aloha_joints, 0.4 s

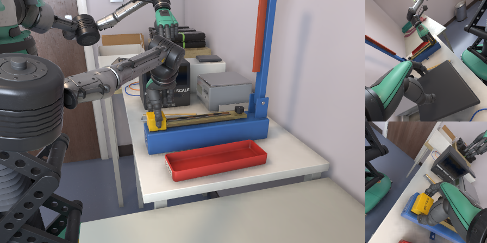R joints 65 55 -68 110 96 -64 -44, 422 -101 94, 0 -1 -100, 0 100 -1, 54, tips 15 11 124, 24 80 125, 6 81 125, -10 40 66, -21 39 60. L joints 61 45 -28 83 94 -103 -59, 511 250 218, -1 -1 -100, -2 100 0, 61, tips 15 -9 124, 24 -85 126, 6 -85 125, -10 -40 66, -22 -39 60. Torso joints 259. Base. Camera 322 -802 406, 22 88 -42, 97 -25 -1
[1.058, 0.777, -0.492, 1.453, 1.639, -1.791, -1.032, 0.64, 0.015, -0.009, 0.124, 0.024, -0.085, 0.126, 0.006, -0.085, 0.125, -0.010, -0.040, 0.066, -0.022, -0.039, 0.060, 1.126, 0.956, -1.181, 1.921, 1.679, -1.113, -0.763, 0.57, 0.015, 0.011, 0.124, 0.024, 0.080, 0.125, 0.006, 0.081, 0.125, -0.010, 0.040, 0.066, -0.021, 0.039, 0.060, 0.259, 0.000, 0.000, 0.000]

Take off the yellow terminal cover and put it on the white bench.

[1.058, 0.776, -0.492, 1.451, 1.638, -1.791, -1.034, 0.64, 0.015, -0.009, 0.124, 0.024, -0.086, 0.126, 0.006, -0.085, 0.125, -0.010, -0.040, 0.067, -0.021, -0.039, 0.059, 1.125, 0.956, -1.181, 1.921, 1.678, -1.113, -0.764, 0.34, 0.018, 0.048, 0.115, 0.022, 0.063, 0.122, 0.005, 0.062, 0.120, -0.010, 0.040, 0.064, -0.021, 0.039, 0.057, 0.259, 0.000, 0.000, 0.000]
